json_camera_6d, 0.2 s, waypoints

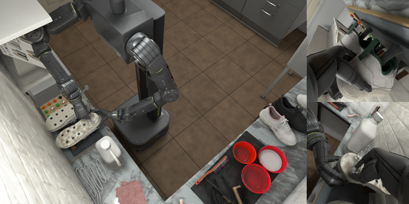R -362 77 1202, 4 44 90, 43 80 -41, 6, tips 12 25 105, 13 52 105, 6 37 55, -8 33 50, -18 33 45. L -348 111 1252, -76 53 -38, 65 66 -37, 66, tips 13 7 104, 17 -69 106, 3 -73 106, -10 -75 102, -23 -71 92. Base. Camera 1271, 0 -49 -87
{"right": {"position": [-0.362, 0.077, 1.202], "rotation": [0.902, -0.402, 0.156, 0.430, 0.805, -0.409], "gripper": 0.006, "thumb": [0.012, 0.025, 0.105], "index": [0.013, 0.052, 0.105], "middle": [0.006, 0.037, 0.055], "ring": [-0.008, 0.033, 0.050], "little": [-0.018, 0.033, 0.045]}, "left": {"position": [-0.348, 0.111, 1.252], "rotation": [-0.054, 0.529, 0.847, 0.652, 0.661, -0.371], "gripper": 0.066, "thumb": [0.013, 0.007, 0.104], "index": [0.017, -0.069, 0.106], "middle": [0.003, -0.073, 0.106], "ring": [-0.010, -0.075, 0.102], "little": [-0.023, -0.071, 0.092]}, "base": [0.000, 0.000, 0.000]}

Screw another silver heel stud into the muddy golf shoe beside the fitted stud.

{"right": {"position": [-0.362, 0.078, 1.202], "rotation": [0.902, -0.402, 0.157, 0.430, 0.804, -0.411], "gripper": 0.000, "thumb": [0.013, 0.027, 0.104], "index": [0.014, 0.050, 0.104], "middle": [0.006, 0.037, 0.056], "ring": [-0.008, 0.033, 0.051], "little": [-0.017, 0.033, 0.045]}, "left": {"position": [-0.349, 0.111, 1.252], "rotation": [-0.054, 0.529, 0.847, 0.653, 0.660, -0.371], "gripper": 0.051, "thumb": [0.010, -0.026, 0.105], "index": [0.017, -0.053, 0.104], "middle": [0.004, -0.059, 0.103], "ring": [-0.010, -0.069, 0.102], "little": [-0.023, -0.068, 0.093]}, "base": [0.000, 0.000, 0.000]}
